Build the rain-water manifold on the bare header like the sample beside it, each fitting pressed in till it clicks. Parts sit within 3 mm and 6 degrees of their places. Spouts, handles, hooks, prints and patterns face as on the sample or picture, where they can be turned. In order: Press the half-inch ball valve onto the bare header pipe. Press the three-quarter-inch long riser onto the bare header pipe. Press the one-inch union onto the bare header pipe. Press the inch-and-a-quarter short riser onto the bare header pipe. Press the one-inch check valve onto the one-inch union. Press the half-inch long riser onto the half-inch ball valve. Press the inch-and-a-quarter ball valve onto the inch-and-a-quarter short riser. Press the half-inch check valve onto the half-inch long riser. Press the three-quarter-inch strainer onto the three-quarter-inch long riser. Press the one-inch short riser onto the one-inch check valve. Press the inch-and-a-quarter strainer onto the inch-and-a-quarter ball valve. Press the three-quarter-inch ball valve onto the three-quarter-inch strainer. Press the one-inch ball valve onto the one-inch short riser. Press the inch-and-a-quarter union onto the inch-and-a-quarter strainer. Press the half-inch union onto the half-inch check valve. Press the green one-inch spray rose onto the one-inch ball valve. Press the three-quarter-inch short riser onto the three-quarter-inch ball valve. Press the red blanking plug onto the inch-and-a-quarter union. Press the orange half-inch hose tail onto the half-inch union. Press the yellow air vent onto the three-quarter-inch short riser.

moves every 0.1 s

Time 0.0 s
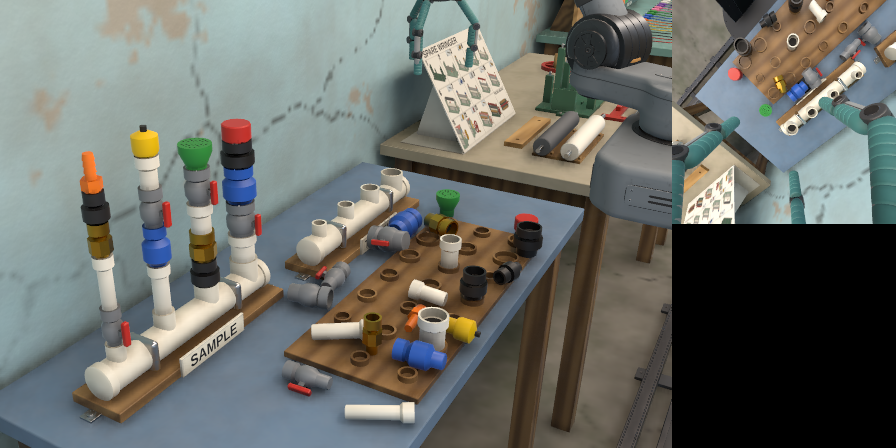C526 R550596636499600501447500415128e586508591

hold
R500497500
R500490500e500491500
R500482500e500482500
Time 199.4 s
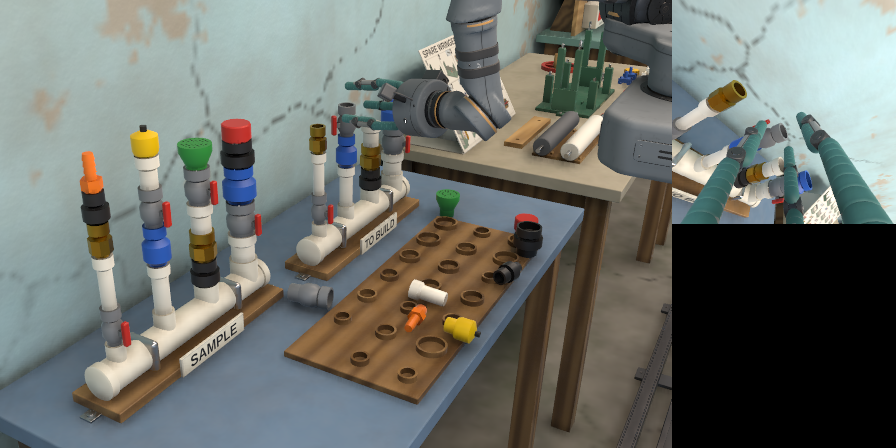C526 R510606607433517572469405494055e557536552

R497498501498487488500
R497497502495486489500
R497496502494486491500
R498496502493485493506e522471541
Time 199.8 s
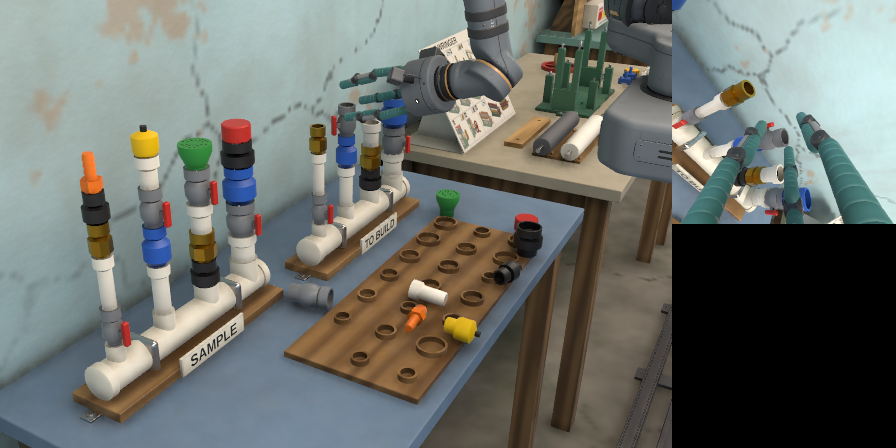C526 R509605608423533555457410493055e561523564

R497495502492484495500
R497494502492483497500e529478545
R496494502492483499500e531484544
R495493502493482502500e529492545
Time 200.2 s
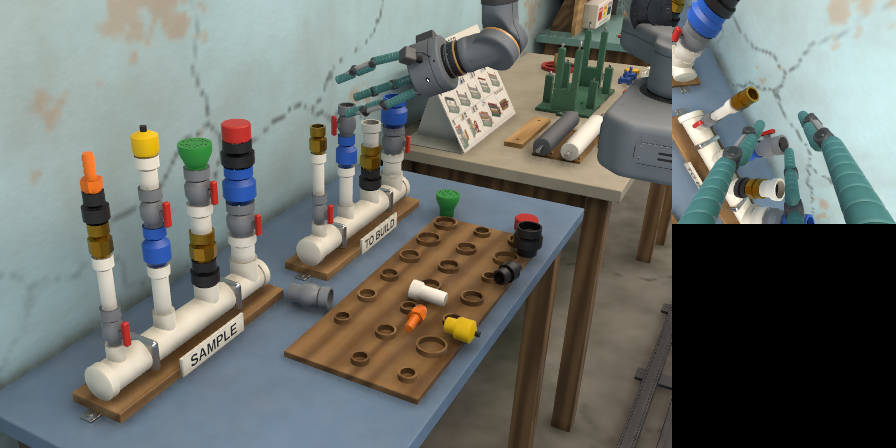C526 R508602609414540531456411492061e573514582

R496492503495482504500e524501543
R496492503497482506500
R496494503499482507500
R497495503502483508500
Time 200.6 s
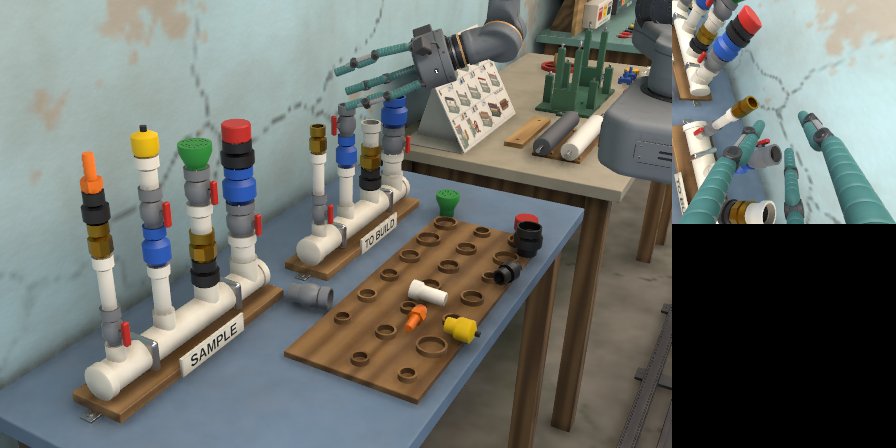C526 R506599610406532507467407483061e582516599

R497495503504484509500
R497495501505484509500
R498495501507485509500
R498496501508485509500
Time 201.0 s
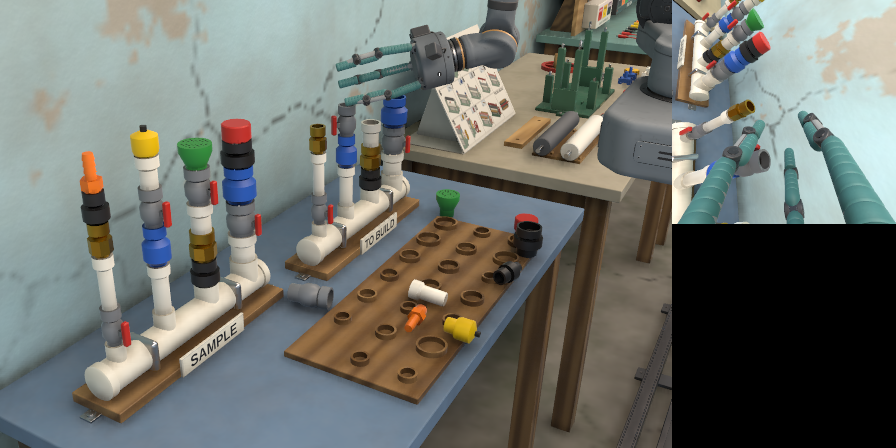C526 R506597611403520487484406468061e587523611

R499497501509486508500
R499498501510487508500
R499498501511487508500
R499498500511487507500
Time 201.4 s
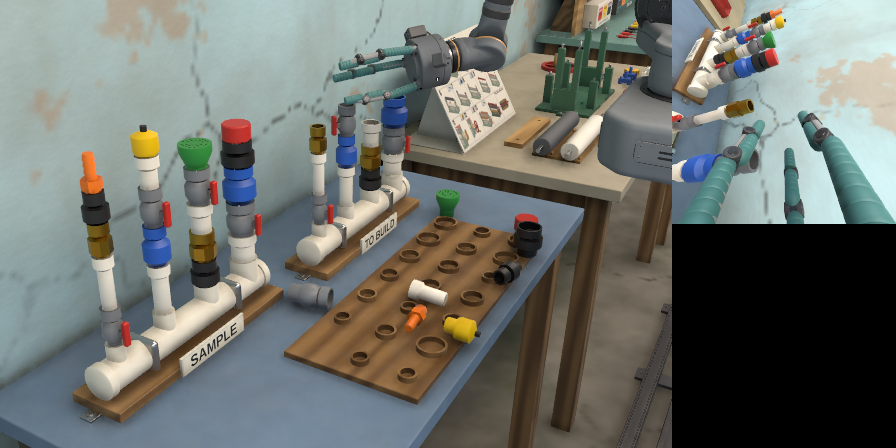C526 R505596611405513470503412452061e589530618

R499498500512488506500
R499498500513489506500
R500499500513489507500
R500499500513489507500
